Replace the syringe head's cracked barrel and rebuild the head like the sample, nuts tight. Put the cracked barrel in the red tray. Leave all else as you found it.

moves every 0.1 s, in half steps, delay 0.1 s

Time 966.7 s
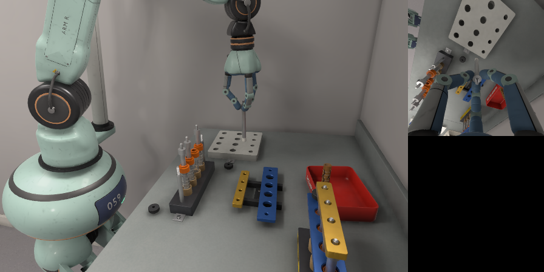C525 R520556420500600500596500472011t500488646i514508646m489506646e441456412

R421470439
R418474439
R418476439
R422480441
R431486452
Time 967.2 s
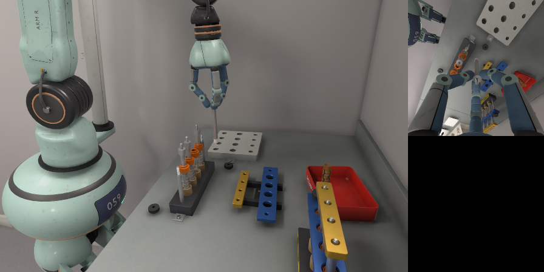C525 R498547403501600500596499472011t500488646i514508646m489506646e419449409

R450492469
R468496481
hold
R497500499
R500500500i485490491m515493491
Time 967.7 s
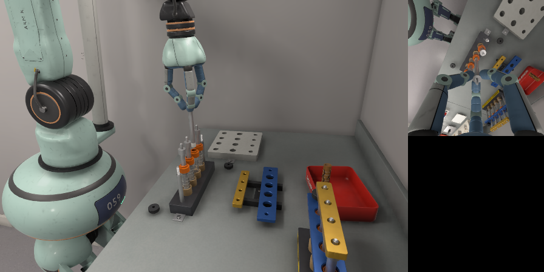C525 R486545395500600500596500472011t500488646i514508646m489506646e408448411

hold
R501502497503500501500
R500506493505500501500
R500510493505502501500
R501510497
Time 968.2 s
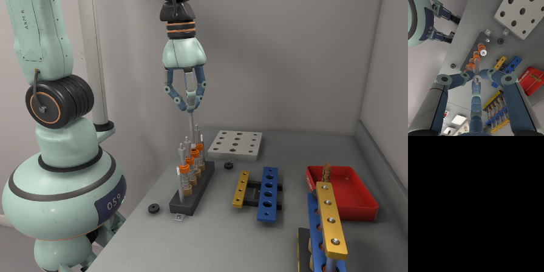C525 R486546395499600502596501472011t500488646i514508646m490507646e409448411

R500510500
R500512500
R500514500
R500518500
R500524500
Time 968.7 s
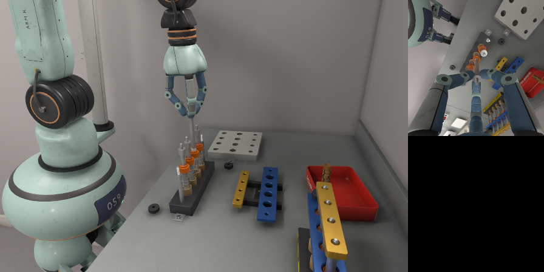C525 R486549394499600503596502471011t500488646i514508646m490507646e411448411

R500532500
R500538500
R498544501
R500542500
R500536500
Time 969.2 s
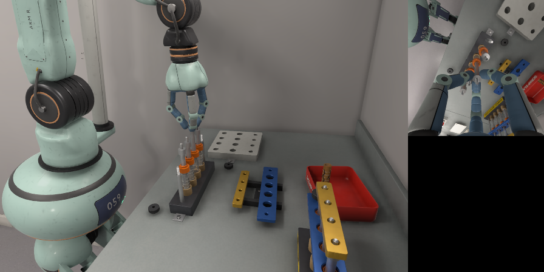C525 R486559394499600503596502471011t500488646i514508646m490507646e416449410

R500528500
R499520498
R499512498
Ri485491491m514492492
hold
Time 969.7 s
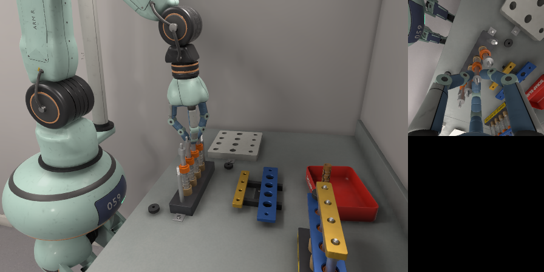C525 R486565394499600503596502471011t500488646i514508646m490507645e420450409

hold
Rt500505497i492495496m507496496
R500500500t500501500i500500501m501500500
Rt500498500i502501500m498501500
Rt500496500i503502500m497502500
Rt500493500i505503500m494504500
Rt500492500i506503500m493504500
Rt500495501i502501501m495502501
